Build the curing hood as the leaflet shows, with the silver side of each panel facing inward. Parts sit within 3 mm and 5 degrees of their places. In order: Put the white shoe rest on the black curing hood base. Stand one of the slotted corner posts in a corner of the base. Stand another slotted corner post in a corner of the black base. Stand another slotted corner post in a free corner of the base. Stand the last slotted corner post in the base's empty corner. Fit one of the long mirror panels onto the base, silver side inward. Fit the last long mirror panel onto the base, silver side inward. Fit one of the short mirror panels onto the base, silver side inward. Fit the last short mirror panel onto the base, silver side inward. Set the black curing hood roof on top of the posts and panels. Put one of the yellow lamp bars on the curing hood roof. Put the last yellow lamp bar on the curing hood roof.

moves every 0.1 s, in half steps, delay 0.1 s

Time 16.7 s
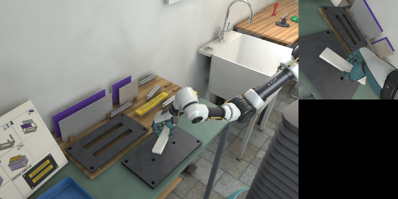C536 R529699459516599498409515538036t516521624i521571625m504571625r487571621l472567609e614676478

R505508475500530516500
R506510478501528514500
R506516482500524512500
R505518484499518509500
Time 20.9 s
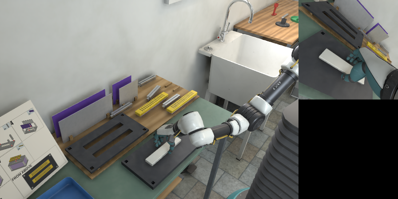C536 R529711452500600498424501564052t515513624i521580626m504581625r487581622l472583610e620679469

R498454522503498499500
R496462542505496496500
R493476570508496495500
R493488591508496495500
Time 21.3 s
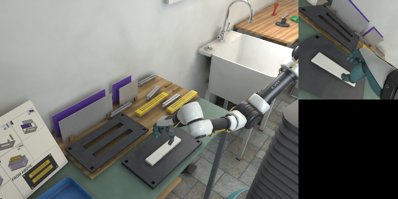C536 R528703458502600501422501563052t515513624i521580626m504581625r487581622l472583610e618678472

R492492604508494495500
R490496608509494493500
R490496608510494494500
R490496608510494494500
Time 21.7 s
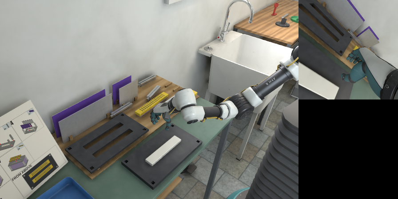C536 R526702478506600506420501560052t515513624i521580626m504581625r487581622l472583610e615679488

R491496606509494496500
R491496606509494496500
R490496608510492494500
R490496608510494494500
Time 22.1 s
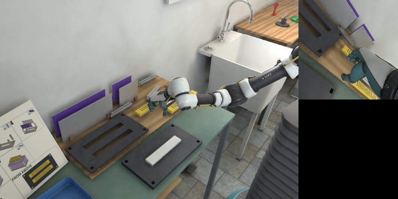C536 R523702505509599514417500556052t515513624i521580626m504581625r487581622l472583610e613677506

R491498609510494494500
R491496609509494496500
R490496608508494495500
R490496608508494495500
